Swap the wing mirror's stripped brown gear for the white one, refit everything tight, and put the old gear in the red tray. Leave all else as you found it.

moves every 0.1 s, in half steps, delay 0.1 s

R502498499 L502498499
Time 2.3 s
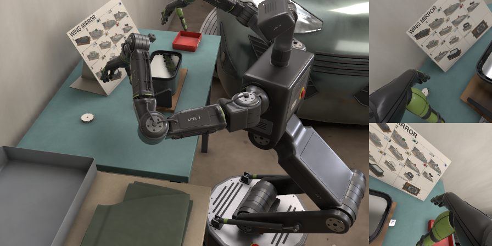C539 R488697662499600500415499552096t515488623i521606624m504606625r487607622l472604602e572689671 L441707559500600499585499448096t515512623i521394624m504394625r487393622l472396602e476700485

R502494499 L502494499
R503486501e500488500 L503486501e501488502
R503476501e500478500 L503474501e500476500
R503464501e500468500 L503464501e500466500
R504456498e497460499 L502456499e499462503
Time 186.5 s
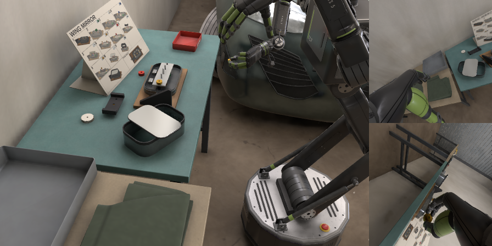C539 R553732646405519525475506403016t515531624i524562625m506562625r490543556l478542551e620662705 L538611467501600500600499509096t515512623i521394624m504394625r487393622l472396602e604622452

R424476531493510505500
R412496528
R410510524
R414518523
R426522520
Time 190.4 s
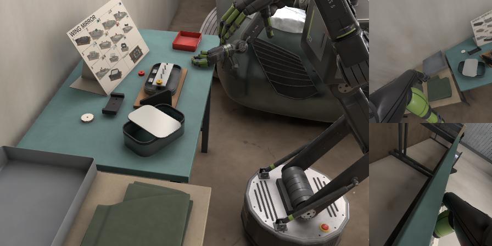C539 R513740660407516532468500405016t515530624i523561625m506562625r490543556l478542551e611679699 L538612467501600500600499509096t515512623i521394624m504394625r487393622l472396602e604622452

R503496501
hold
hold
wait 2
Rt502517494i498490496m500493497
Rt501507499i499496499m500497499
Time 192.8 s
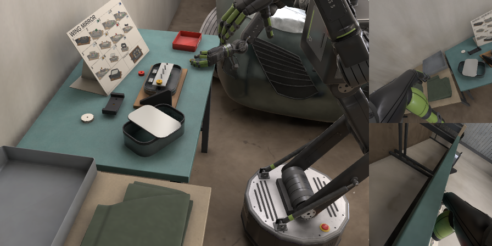C539 R513740660407517532468500405035t515522624i524574626m506571625r490540566l478539559e612678700 L538612467501600500600499509096t515512623i521394624m504394625r487393622l472396602e604622452

R500488500498500496500i501499499
R498482501500500496500i501499500
R497478499499500494500i500499500
R497480499498500495500
R499482498498498496500
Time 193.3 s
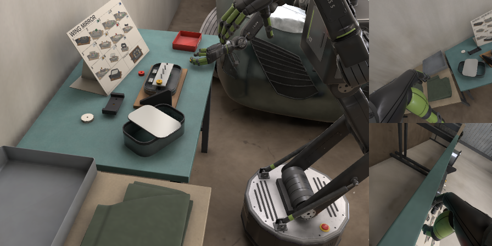C539 R512737660407521532468500405034t515522624i524572626m506571625r490540566l478539559e612675701 L538612467501600500600499509096t515512623i521394624m504394625r487393622l472396602e604622452

R500488500498500496500
R500490500
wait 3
Rt500499500i500501500
Rt500493501i499509501m500492495
Rt500481502i496521502m499479481
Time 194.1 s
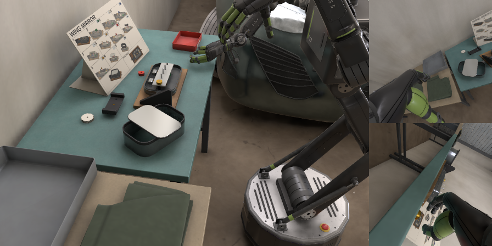C539 R512735660408523531468500405034t515522624i524572626m506571625r490540566l478539559e612673701 L538611467501600500600499509096t515512623i521394624m504394625r487393622l472396602e604622452

Rt500471500i494528499m500473461
Rt500473497i494524496m501481460
Ri495513496m501495472
Rm501500487
hold
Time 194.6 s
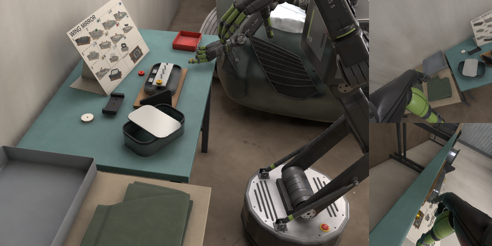C539 R512735660408523531468500405068t515490624i517604624m506543580r490540566l478539559e612673701 L538611467501600500600499509096t515512623i521394624m504394625r487393622l472396602e604622452

Rm500500498
hold
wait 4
Rt500514502i500486502
R500502500499498498500t500518502i500482502
R500506500i500484501
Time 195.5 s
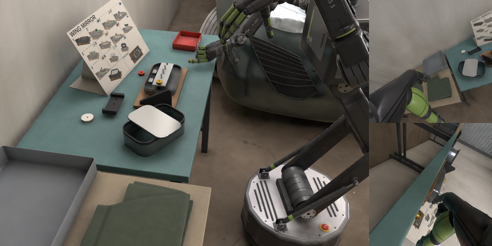C539 R512735660408524531468500405061t515495624i515598625m506544575r490540566l478539559e612673701 L538611467501600500600499509096t515512623i521394624m504394625r487393622l472396602e604622452

R500506500500500500500t500511500i500489500
R503508501t500511500i500489500
R503508501t500512500i500489500
R500508500t500511500i500494500
R500508500t500503500i500495500
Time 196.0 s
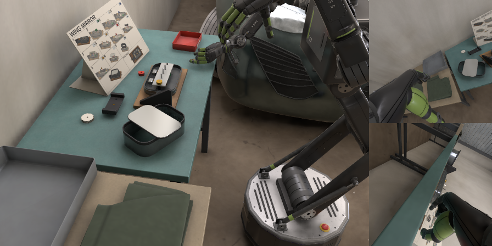C539 R511737660408524531468500405030t515515625i515577626m506544575r490540566l478539559e612674701 L538611467501600500600499509096t515512623i521394624m504394625r487393622l472396602e604622452

R502506499t500502500
R502506499
R500504500t501509498i501491498m500500498r500500498l501500499
R501502502t500504499i500496499m500500499r500500499l501500500
R502502499t500501500i499501500r499500500
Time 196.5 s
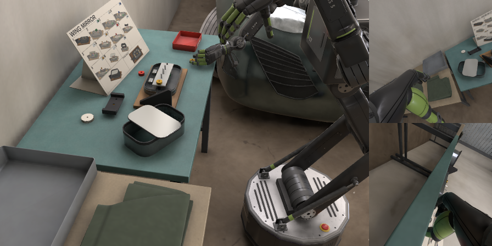C539 R511740660408524531468500405019t515522624i516570625m506544574r490540565l479539559e611676700 L538611467501600500600499509096t515512623i521394624m504394625r487393622l472396602e604622452

Rm500500501r500500501l500500501
hold
Rt500499500
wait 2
R501500502
R501502502
R502502499
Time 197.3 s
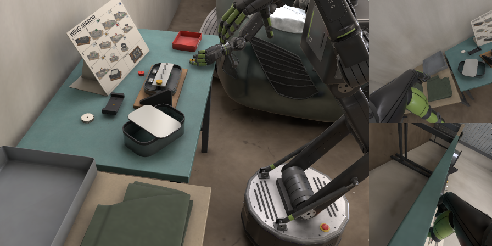C539 R511740660408524531468500405023t515521624i515573625m506544574r490540566l479539560e611677700 L538611467501600500600499509096t515512623i521394624m504394625r487393622l472396602e604622452

R502504499
R502504499
R503504501
R503504501
R500504500
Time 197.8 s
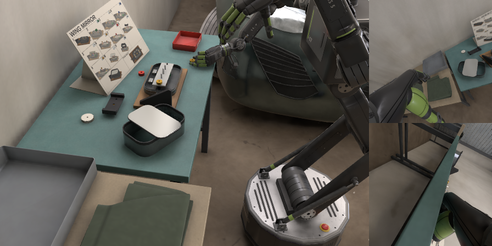C539 R511742660408524531468500405023t515521624i515573625m506544574r490540566l479539560e611678700 L538612467501600500600499509096t515512623i521394624m504394625r487393622l472396602e604622452

R500504500
R502498499
hold
hold
hold
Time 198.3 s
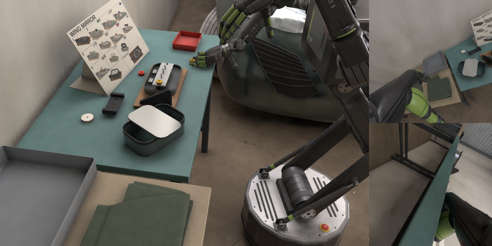C539 R511742660408524531468500405023t514520624i515573625m506544574r490540566l479539560e611678699 L538612467501600500600499509096t515512623i521394624m504394625r487393622l472396602e604622452

Rt501500500
Ri501501500
Rt502500500
R501498502
R500498504t501501500
Rt501505500i500496500
Rt500504500
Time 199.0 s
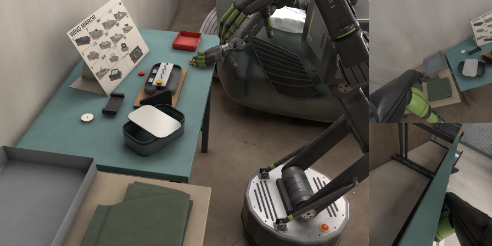C539 R511742661408524531468500405023t515521624i515574625m506544574r490540566l479539560e611678699 L538612467501600500600499509096t515512623i521394624m504394625r487393622l472396602e604622452

Rt500504500
Rt500504500i500495500
hold
Rt501504500i500495500
Rt501504500i500495500
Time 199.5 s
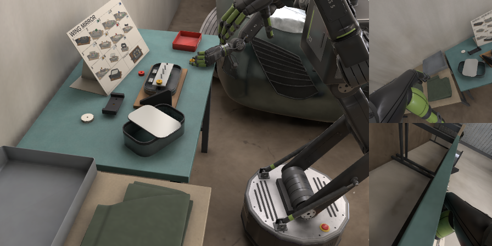C539 R511742661408524531468500405015t514526624i515568626m506544574r490540566l479539560e611678700 L538612467501600500600499509096t515512623i521394624m504394625r487393622l472396602e604622452

Rt500504500i500494500
Rt500504500i500494500
Rt500501499i500497499
Rt501507498i501493498m500500499r500500499l500500499
Rt502512497i502488496m500500497r500500497l501500497
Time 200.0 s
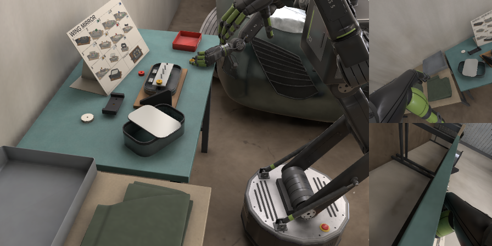C539 R511742661408524531468500405011t514528624i515565626m506544574r490540566l479539560e611678700 L538612467501600500600499509096t515512623i521394624m504394625r487393622l472396602e604622452

Rt501508498i501492498
Rt501506499i501494499m500500497r500500497
Rm500500497r500500497l500500497
Ri501494498m500500497
Rm500500497r500500497
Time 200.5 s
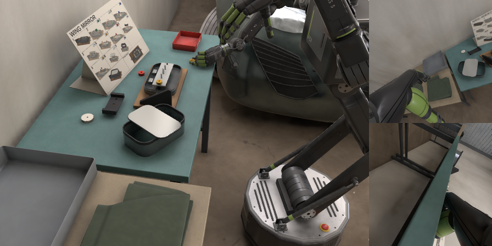C539 R511742661408524531468500405010t514529624i515564626m506544570r490540562l479539555e611678700 L538612467501600500600499509096t515512623i521394624m504394625r487393622l472396602e604622452

Rm500500497l500501499
hold
Rm500500498r499501499l500501499
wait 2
R500488500r500501499l500501499
R500476500
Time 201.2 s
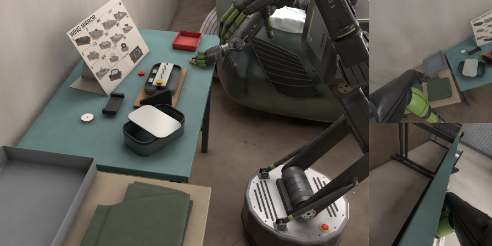C539 R511742661408524531468500405010t514529624i515564625m507544566r490541559l478540553e611678700 L538612467501600500600499509096t515512623i521394624m504394625r487393622l472396602e604622452

R500464500
R502456499
R502450499
R502448499
R501456502509494500500
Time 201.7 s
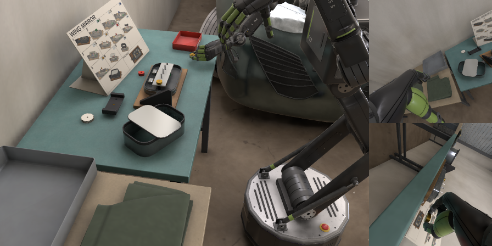C539 R511733661408524531468500405010t515529624i515564625m507544566r490542558l478541553e612672702 L538611467501600500600499509096t515512623i521394624m504394625r487393622l472396602e604622452

R497466503518490501500
R495478504524486500500
R496486502529482500500
R497492503533482501500
R496494506533482501500
